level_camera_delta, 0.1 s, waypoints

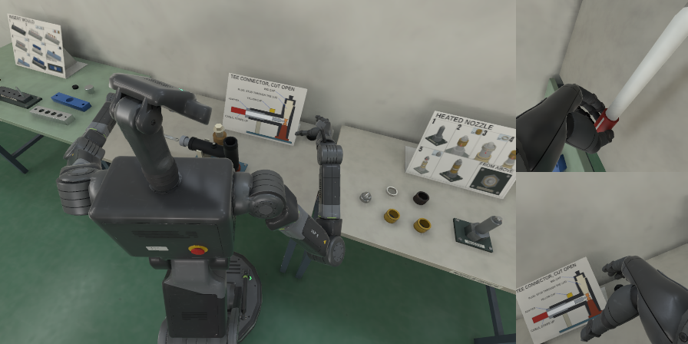R 221 673 759, -54 45 71, 75 -13 65, 96, tips 15 -12 123, 21 106 124, 4 106 125, -13 107 122, -28 104 102. L -608 884 970, -45 89 -2, -41 -23 -88, 23, tips 16 -27 124, 21 -65 126, 4 -65 125, -12 -60 121, -27 -62 110. Base. Camera 996, 2 79 61, 100 -3 0

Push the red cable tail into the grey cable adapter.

R500500501500500500500t500500500 L520500490501499499486t497472490i499518494m500507498r501503499l500500500 B500500501
